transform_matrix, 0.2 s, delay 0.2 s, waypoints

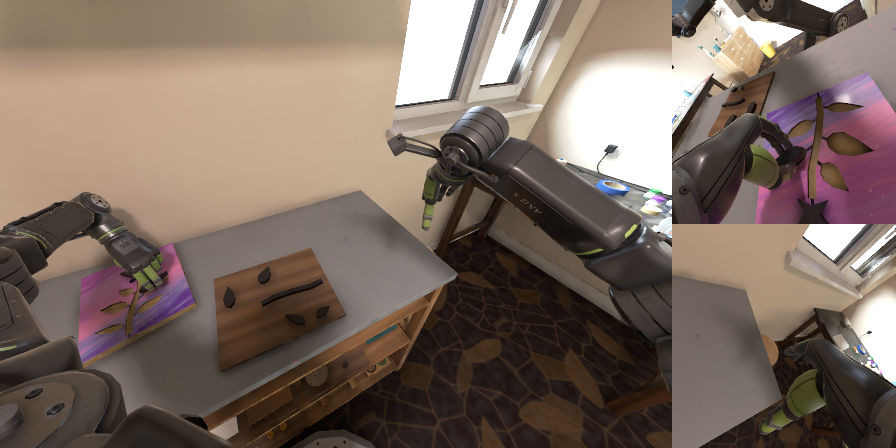R 568 -30 246, 0 0 -100, 100 0 0, 96, tips 15 -12 123, 21 106 124, 4 106 125, -13 107 122, -28 104 102. L 284 628 41, 1 -1 -100, 17 98 0, 18, tips 15 -31 124, 24 -64 125, 7 -63 125, -10 -42 56, -22 -42 51. Base. Camera 103 31 549, 73 25 -64, 33 -94 0
right matrix: 0.000 1.000 -0.003 0.568 1.000 0.000 -0.002 -0.030 -0.002 -0.003 -1.000 0.246; gripper: 0.096; thumb: 0.015 -0.012 0.123; index: 0.021 0.106 0.124; middle: 0.004 0.106 0.125; ring: -0.013 0.107 0.122; little: -0.028 0.104 0.102
left matrix: -0.985 0.175 0.006 0.284 0.175 0.985 -0.005 0.628 -0.007 -0.004 -1.000 0.041; gripper: 0.018; thumb: 0.015 -0.031 0.124; index: 0.024 -0.064 0.125; middle: 0.007 -0.063 0.125; ring: -0.010 -0.042 0.056; little: -0.022 -0.042 0.051
base: 0.000 0.000 0.000

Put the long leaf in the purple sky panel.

right matrix: 0.000 1.000 -0.002 0.568 1.000 0.000 -0.001 -0.030 -0.001 -0.002 -1.000 0.246
left matrix: -0.986 0.167 0.005 0.284 0.167 0.986 -0.006 0.628 -0.006 -0.006 -1.000 0.031; gripper: 0.003; thumb: 0.016 -0.043 0.121; index: 0.023 -0.057 0.123; middle: 0.006 -0.058 0.123; ring: -0.010 -0.041 0.056; little: -0.021 -0.041 0.052
base: 0.001 0.000 -0.001
